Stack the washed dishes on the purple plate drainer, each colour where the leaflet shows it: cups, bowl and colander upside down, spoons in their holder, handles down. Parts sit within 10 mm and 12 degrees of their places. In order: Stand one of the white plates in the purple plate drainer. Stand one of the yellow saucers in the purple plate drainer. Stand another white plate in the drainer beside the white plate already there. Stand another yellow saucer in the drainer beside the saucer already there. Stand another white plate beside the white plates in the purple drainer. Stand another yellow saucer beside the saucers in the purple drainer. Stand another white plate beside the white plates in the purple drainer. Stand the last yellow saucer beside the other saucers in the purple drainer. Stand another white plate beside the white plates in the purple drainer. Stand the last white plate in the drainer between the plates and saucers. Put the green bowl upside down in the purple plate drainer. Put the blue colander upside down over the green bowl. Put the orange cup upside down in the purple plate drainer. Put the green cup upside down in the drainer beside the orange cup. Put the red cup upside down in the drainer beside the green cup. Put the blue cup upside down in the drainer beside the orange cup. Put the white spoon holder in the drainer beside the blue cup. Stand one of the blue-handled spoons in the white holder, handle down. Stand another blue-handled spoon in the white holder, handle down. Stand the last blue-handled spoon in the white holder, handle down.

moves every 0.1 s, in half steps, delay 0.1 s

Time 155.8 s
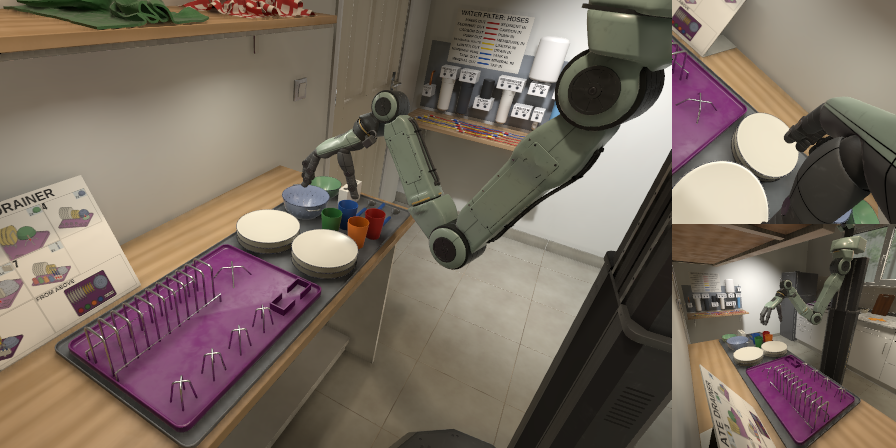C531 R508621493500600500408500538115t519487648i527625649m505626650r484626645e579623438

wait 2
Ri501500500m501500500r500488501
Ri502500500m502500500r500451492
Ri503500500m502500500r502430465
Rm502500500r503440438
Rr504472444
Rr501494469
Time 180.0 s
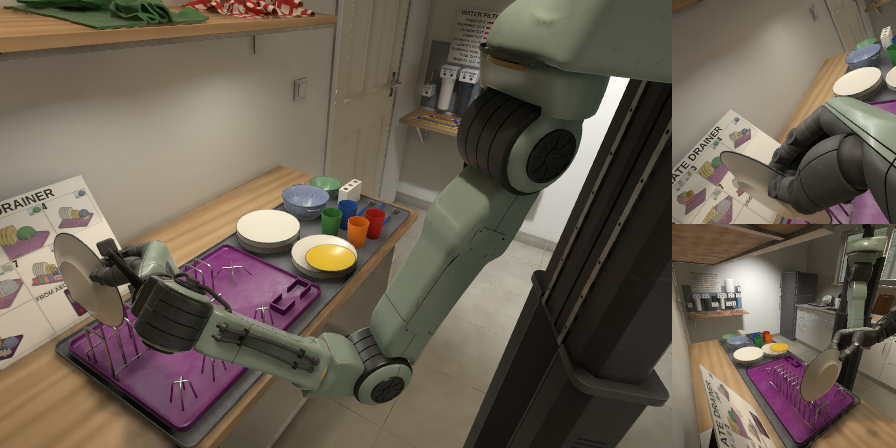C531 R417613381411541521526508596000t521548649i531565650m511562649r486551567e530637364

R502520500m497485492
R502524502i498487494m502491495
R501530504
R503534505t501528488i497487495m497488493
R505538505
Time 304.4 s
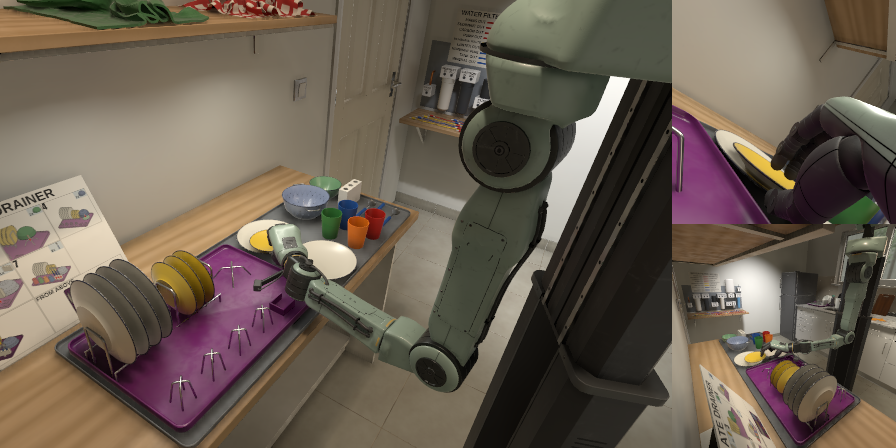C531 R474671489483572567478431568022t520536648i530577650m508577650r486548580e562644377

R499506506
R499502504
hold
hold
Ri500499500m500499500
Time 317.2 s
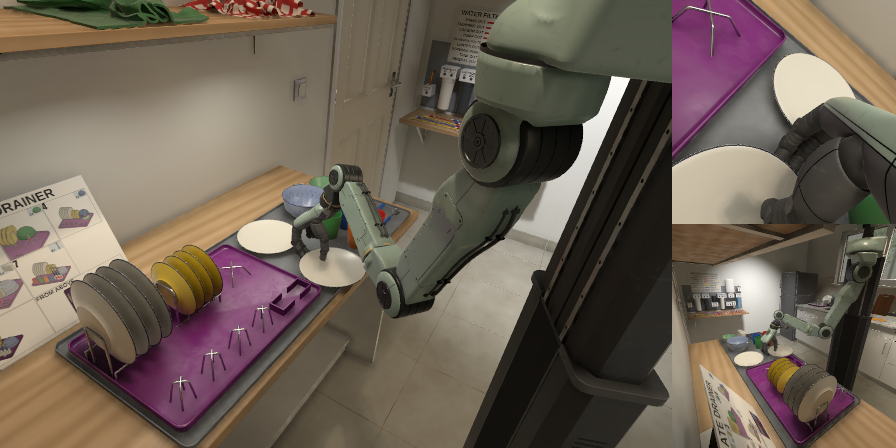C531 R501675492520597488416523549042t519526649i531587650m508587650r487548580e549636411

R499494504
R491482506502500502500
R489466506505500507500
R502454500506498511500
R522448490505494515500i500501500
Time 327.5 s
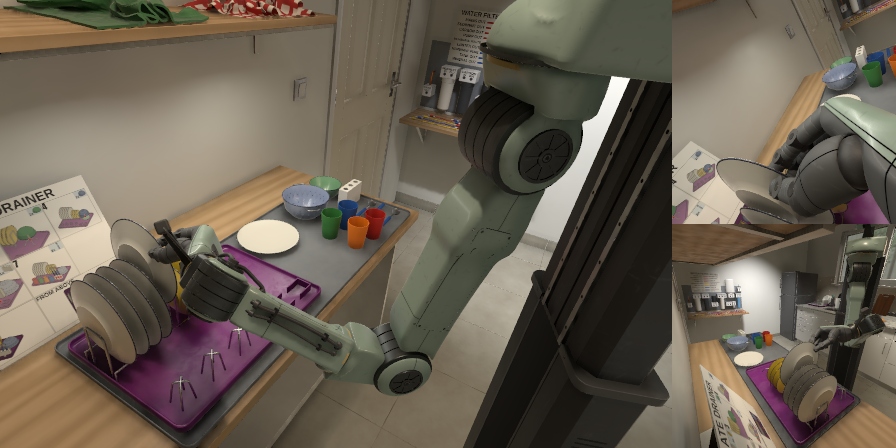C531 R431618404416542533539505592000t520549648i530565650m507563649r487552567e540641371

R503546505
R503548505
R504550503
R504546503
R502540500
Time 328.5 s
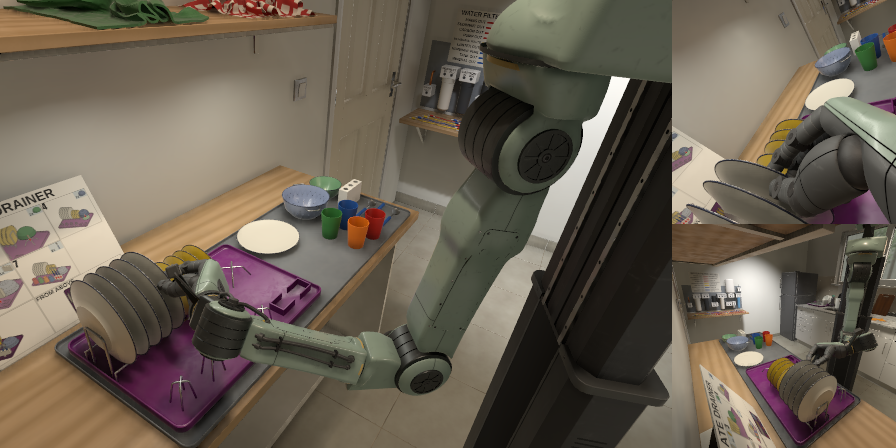C531 R431636406416542533539505592000t520549648i532564650m507563649r487552567e549643373

hold
R500500500t502519493i497489495m500491496
Rt501506498i499496499m500497499
Rt500499500i500501500m499500500
Rm499501500
Ri500501500
Rt500500499i500501500m500501500
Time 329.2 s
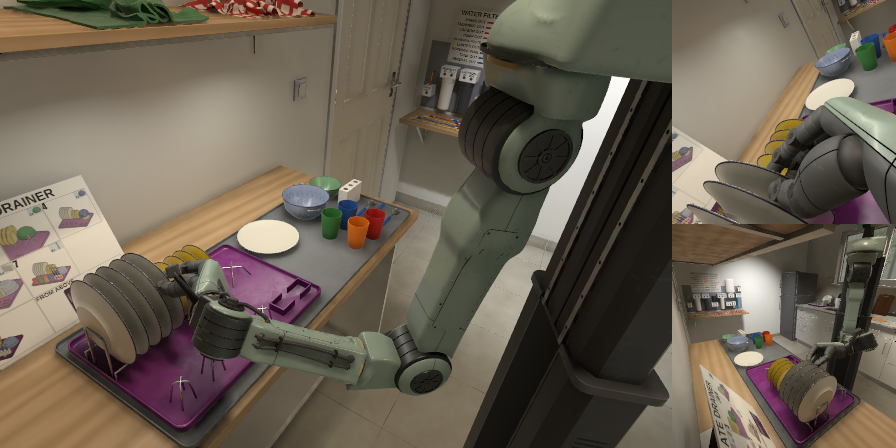C531 R431636406415542533539505592000t520546648i532566650m507565650r487552567e549643373

Rt500498500i500503500m500503500
Rt500494500i500508500m501508500r500499503
Rt500493501i499506500m501507500r500499506
Rt500495500r500499506
Rt500496501r500499507
R500498498t500496501r500499506
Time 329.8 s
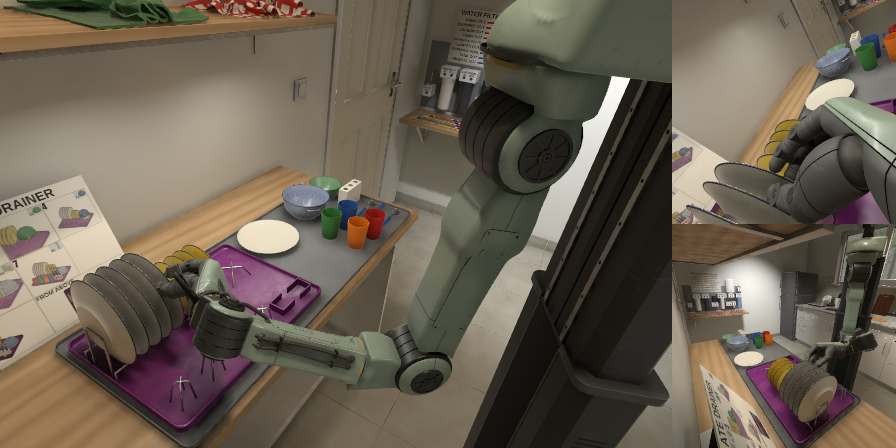C531 R432636406415542533539505592012t520542648i531573650m508572650r487550573e549643373

R502496498t500495501r500498505
R507490495t500495501
R516482491t500495501
R527470485
R535462487501500496500t500499500
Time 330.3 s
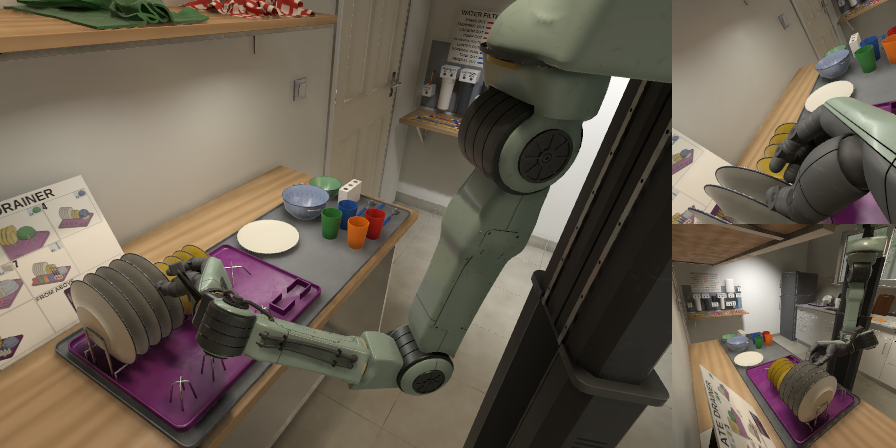C531 R433634405415542533539505592016t520538649i531573650m508573650r487548579e550643373

R533464509500502488500t500502500
R523474537498502477500t500503500
R509488575497500465500
R497502604497498454500
R493508615495492452500
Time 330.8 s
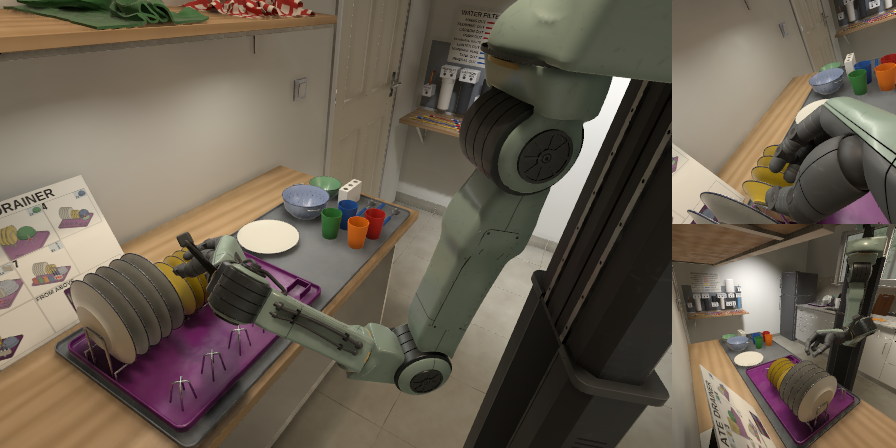C531 R441627412424556533539500592015t520539649i531573650m508573650r487548579e548643374

R495510615495486452500
R497512614495482454500
R498514612493476456500
R498518612493470456500
R499522614493464456500
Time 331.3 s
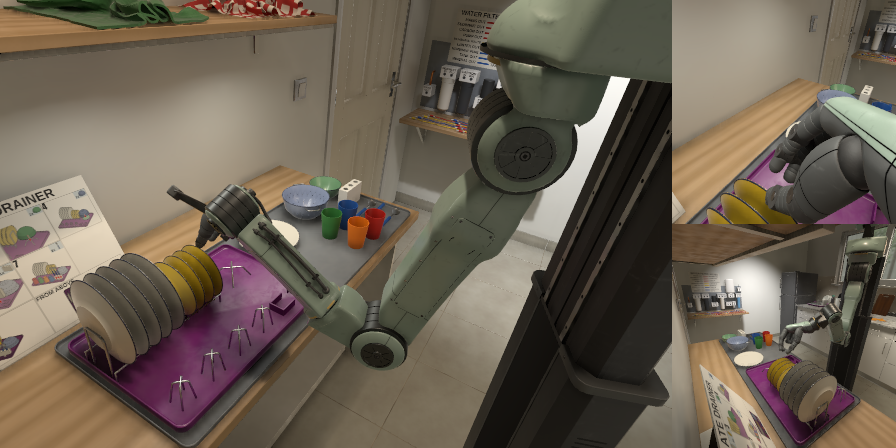C531 R441632443453586518522491597014t520539649i531573650m508573650r487548579e532639384

R501524616492460458500
R502528619491454462500
R502530621491448463500
R505532617490446469500
R506532613491448476500
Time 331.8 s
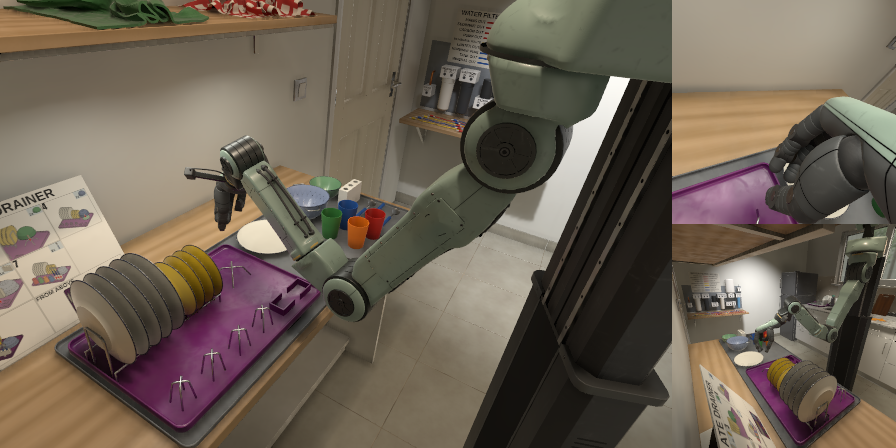C531 R443640474488599497477500597014t520539649i531573650m508573650r487548579e521630406

R507532607493450482500
R507530597496454489500
R506528589497458493500
R508526583499460496500
R508524579500464498500
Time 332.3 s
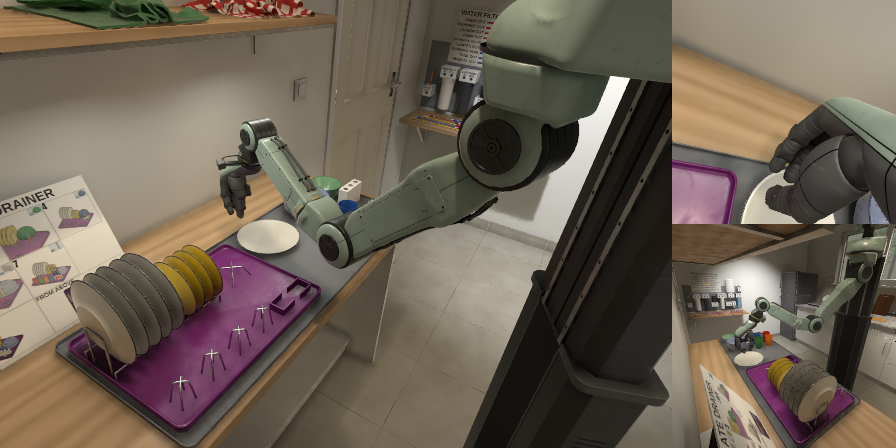C531 R446648502509599489437515576014t520540649i531573650m508573650r487548579e517616428

R508524573500468502500
R509522567502470502500
R509518555504476503500
R507512538503484505500
R502506519
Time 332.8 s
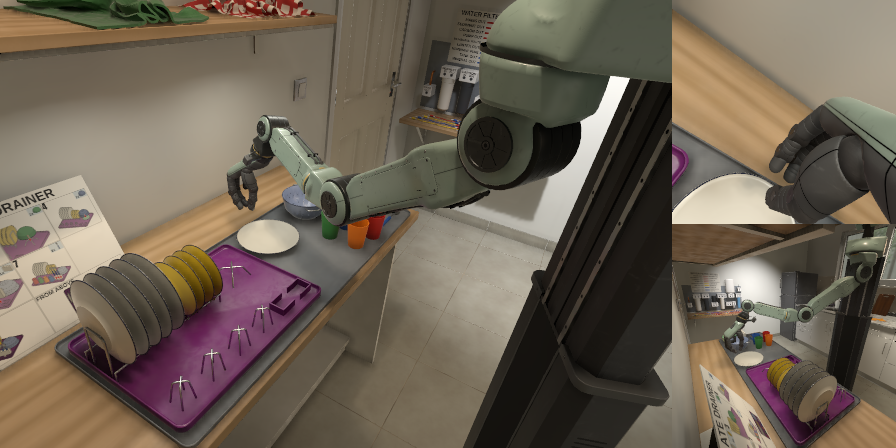C531 R449654522513599491417516553014t520540649i531573650m508573650r487548579e517602444

hold
hold
hold
hold
R500512500
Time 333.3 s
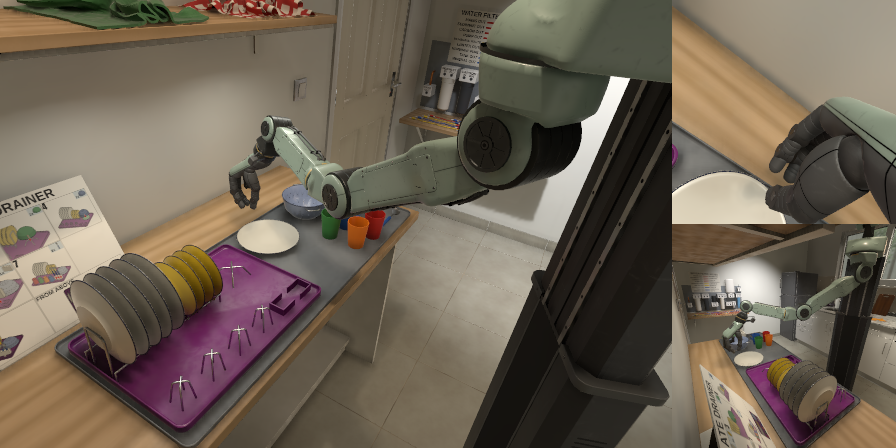C531 R449655524512599493415514551014t520540649i531573650m508573650r487548579e517601446

R500524500500500498500t500496500i500503500m500504501
R498540500499500496500t500493500i500507500m500507501
R496550501t500490500i500510500m500510500
R496552499498500498500t500489500i500511500m500511500
R498548498
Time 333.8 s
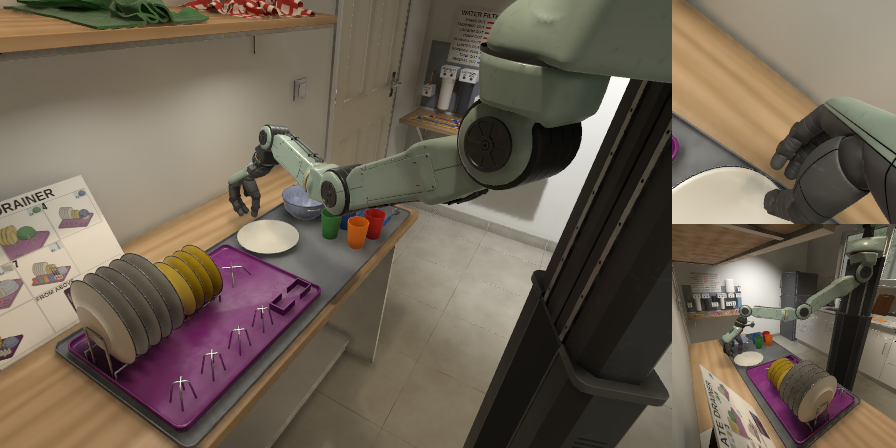C531 R449663524514599492415516551027t520533649i531579650m508579650r487548579e516599446

R500536498m500504500
R503524496
R507514495
R511508494
R516506491
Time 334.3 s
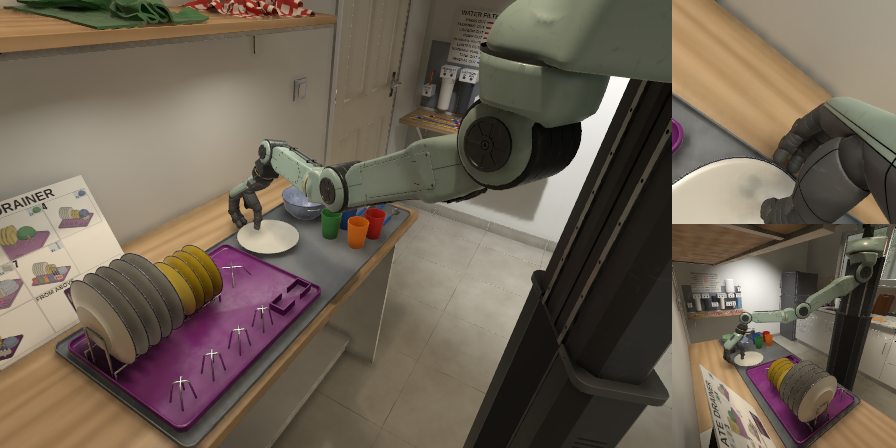C531 R449673524515599491415517551042t519526649i531587650m508587650r487548579e516598447

R521508486
R533510480498498498500i500497499
R546512473i500493499
R558514465i499485498m500498499
R568516459i499475498
